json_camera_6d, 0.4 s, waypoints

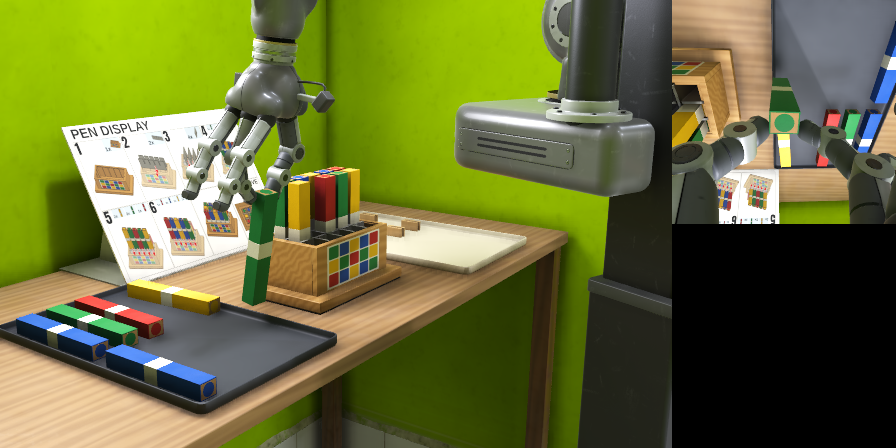R -106 -53 1133, -12 95 27, -61 15 -78, 24, tips 0 -25 176, 30 106 171, 0 22 178, -30 105 171. Base. Camera 433, 0 -97 -24
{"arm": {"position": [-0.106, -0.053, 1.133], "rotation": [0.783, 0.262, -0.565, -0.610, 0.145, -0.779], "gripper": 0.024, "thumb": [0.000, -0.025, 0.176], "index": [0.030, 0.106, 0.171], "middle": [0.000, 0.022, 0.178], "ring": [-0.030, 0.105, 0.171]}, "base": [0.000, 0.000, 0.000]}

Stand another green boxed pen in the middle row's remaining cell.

{"arm": {"position": [-0.049, -0.129, 1.156], "rotation": [0.808, 0.200, -0.554, -0.585, 0.154, -0.797], "gripper": 0.009, "thumb": [0.000, -0.022, 0.175], "index": [0.030, 0.105, 0.171], "middle": [0.000, 0.017, 0.177], "ring": [-0.030, 0.105, 0.170]}, "base": [0.000, 0.000, 0.000]}
